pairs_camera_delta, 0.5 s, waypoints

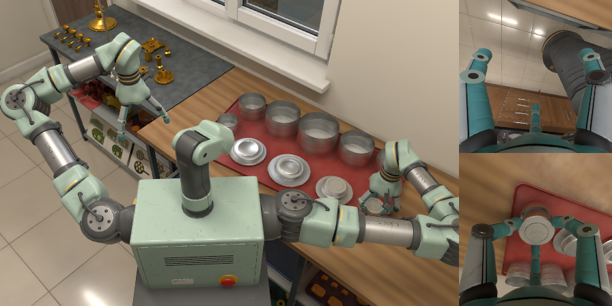R 462 165 1261, -2 68 73, -72 -52 46, 55, tips 0 -33 146, 32 18 146, -32 18 146. L -271 -98 1193, 0 69 73, 100 -3 3, 142, tips 0 82 147, 71 -41 147, -71 -41 147. Base. Camera 1919, 0 -68 -73

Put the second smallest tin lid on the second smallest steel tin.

R: position x=+0 y=+14 z=+15 rotation rx=+0.1 ry=+0.0 rz=+0.1 grip=-15 thumb thumb_x=+0 thumb_y=+25 thumb_z=-9 index index_x=-31 index_y=-17 index_z=-14 middle middle_x=+30 middle_y=-17 middle_z=-14 | L: position x=+0 y=+0 z=+0 rotation rx=+0.1 ry=+0.0 rz=+0.0 | base forward=+0 left=+0 turn_left=+0.0
